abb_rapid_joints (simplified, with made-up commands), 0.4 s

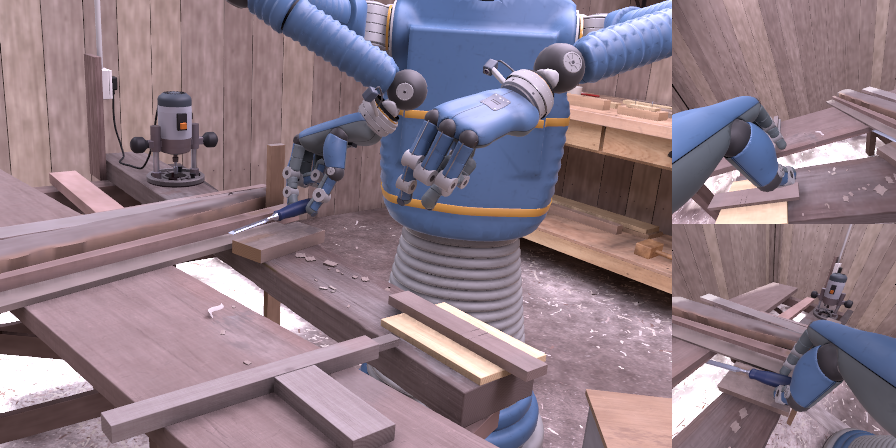R joints 108 32 56 124 87 106 34, 518 -335 87, 36 -20 -91, -47 -88 1, 12, tips 26 48 198, 29 99 200, 11 72 101, -19 69 90. L joints 105 25 67 88 83 20 -133, 793 -80 201, 5 -41 -91, -82 50 -27, 25, tips 26 -39 198, 28 -110 200, 11 -70 119, -18 -65 107. Torso joints 231. Camera 1968 -20 510, -94 -16 -30, -18 98 5
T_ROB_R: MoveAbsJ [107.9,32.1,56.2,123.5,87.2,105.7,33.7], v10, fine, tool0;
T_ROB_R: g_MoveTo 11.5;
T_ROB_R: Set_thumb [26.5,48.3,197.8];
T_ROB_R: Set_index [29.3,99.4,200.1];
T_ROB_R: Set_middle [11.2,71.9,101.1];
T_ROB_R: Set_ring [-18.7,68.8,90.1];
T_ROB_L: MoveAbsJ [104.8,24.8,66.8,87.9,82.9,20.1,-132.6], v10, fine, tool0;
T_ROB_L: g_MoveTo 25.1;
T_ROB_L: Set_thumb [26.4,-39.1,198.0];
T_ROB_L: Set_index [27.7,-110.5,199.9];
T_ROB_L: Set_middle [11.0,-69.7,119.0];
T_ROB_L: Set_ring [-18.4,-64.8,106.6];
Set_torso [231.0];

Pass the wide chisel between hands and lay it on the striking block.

T_ROB_R: MoveAbsJ [108.0,31.6,55.3,122.8,88.0,104.7,33.9], v20, fine, tool0;
T_ROB_R: g_MoveTo 0.0;
T_ROB_R: Set_thumb [30.7,72.4,190.8];
T_ROB_R: Set_index [32.8,75.9,192.2];
T_ROB_R: Set_middle [11.1,72.0,101.1];
T_ROB_R: Set_ring [-18.6,68.9,90.0];
T_ROB_L: MoveAbsJ [104.7,24.8,66.8,87.9,82.6,19.9,-132.3], v10, fine, tool0;
T_ROB_L: g_MoveTo 25.0;
T_ROB_L: Set_thumb [26.6,-39.2,198.1];
T_ROB_L: Set_index [27.5,-110.1,199.9];
T_ROB_L: Set_middle [10.9,-69.9,119.3];
T_ROB_L: Set_ring [-18.4,-64.8,106.8];
Set_torso [232.6];
